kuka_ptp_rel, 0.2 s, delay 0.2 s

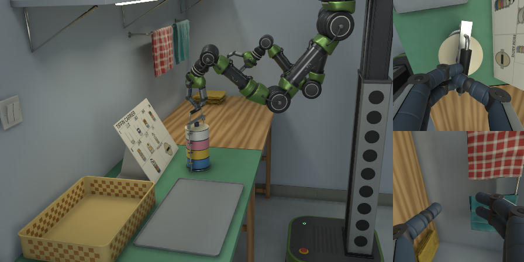R joints 0 5 136 0 -104 0, 598 -221 361, 97 0 -23, 23 0 97, 49, tips 0 -34 145, 12 33 146, -12 33 146. L joints 18 32 100 19 -96 157, 635 361 284, -1 0 -100, 97 -23 -2, 0, tips 0 -1 139, 12 -2 144, -12 -2 144. Torso joints 666. Base. Camera 187 2036 787, 25 -91 -33, -97 -25 -4

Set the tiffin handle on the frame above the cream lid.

R: GRIP(50.0)
L: PTP_REL {A1 0.05, A2 0.33, A3 0.20, A4 0.05, A5 -0.51, A6 0.14}
L: GRIP(41.6)
L: SET_thumb({thumb_x 0.0, thumb_y 9.9, thumb_z 1.3})
L: SET_index({index_x 0.0, index_y -6.1, index_z 0.0})
L: SET_middle({middle_x 0.0, middle_y -5.6, middle_z 0.3})
